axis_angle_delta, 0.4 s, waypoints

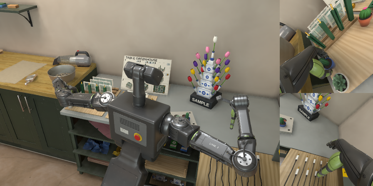R 331 -417 256, 0 0 -100, 100 0 0, 96, tips 15 -12 123, 21 106 124, 4 106 125, -13 107 122, -28 104 102. L 232 772 50, 0 0 -100, -100 -6 0, 38, tips 15 -19 124, 24 -73 126, 6 -72 125, -10 -40 64, -21 -39 57. Base. Camera -782 -531 1065, 71 47 -53, 54 -84 -1

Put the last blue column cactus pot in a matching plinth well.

right position: 0.0 0.0 0.0; rotation: 0.72 0.69 0.03 0.1
left position: -0.1 -0.1 3.1; rotation: 0.22 -0.98 -0.01 0.7; gripper: 2.3; thumb: 0.1 -1.4 -0.3; index: -0.1 0.9 -0.2; middle: 0.0 0.8 -0.2; ring: 0.0 0.0 -0.5; little: 0.1 -0.1 -0.3
base: -0.1 0.0 0.0
